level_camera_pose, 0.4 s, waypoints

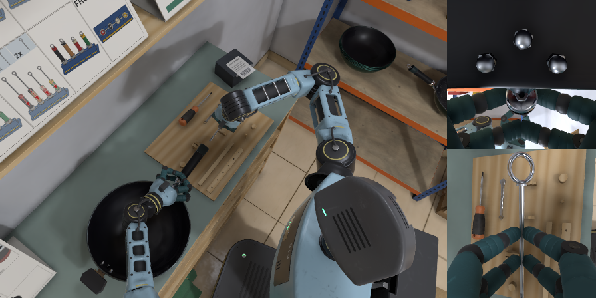R 87 902 581, -3 92 39, 82 24 -51, 0, tips 18 -8 131, 19 9 131, -19 8 131, -19 -8 131. L -47 976 406, 55 37 75, -81 0 59, 19, tips 19 18 108, 19 -18 107, -19 -4 107, -19 4 106. Base. Camera 1090, 8 88 46, 100 -9 0
R522725395497592539582524449000t500500500i500500500m500500500r500500500 L488744351555537575419500559019t500500500i500500500m500500500r500500500 B500500500

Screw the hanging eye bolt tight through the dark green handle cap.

R521725394497592539582524449000t500509496i500487494m500487494r500512494 L488744351555537575419500559004t500483487i500525473m500521477r500480477
